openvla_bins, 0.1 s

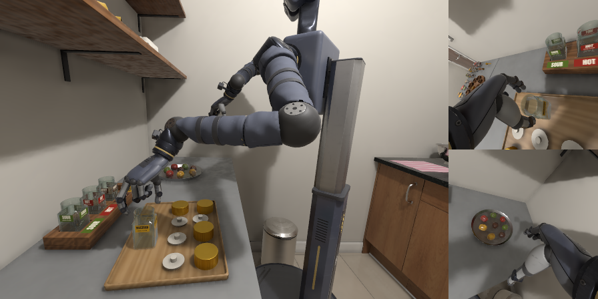R -33 -142 1041, -2 98 22, -78 -16 61, 96, tips 15 -12 123, 21 106 124, 4 106 125, -13 107 122, -28 104 102. L -220 146 541, -2 98 22, 74 -13 66, 67, tips 15 -6 124, 24 -88 126, 7 -88 125, -10 -41 66, -22 -39 60. Base. Camera 395, 2 -98 -22

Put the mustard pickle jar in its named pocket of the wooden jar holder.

128 128 128 128 128 128 255 128 128 128 128 128 128 128 128 128 128 128 128 128 128 128 128 135 129 130 128 128 164 128 124 128 128 132 128 128 132 128 128 128 128 128 128 128 128 128 128
